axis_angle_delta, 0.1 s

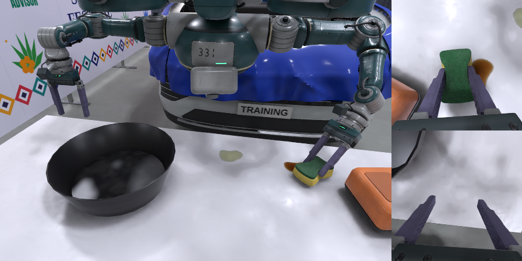R 224 -440 860, 4 0 -100, 2 -100 0, 80. L 273 314 784, 43 -51 -75, -77 -64 0, 39. Camera 825 80 1221, -83 -15 -53, -18 98 0

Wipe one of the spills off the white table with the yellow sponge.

right position: 0.0 0.0 0.0
left position: -1.1 -0.8 -1.0; gripper: 3.8
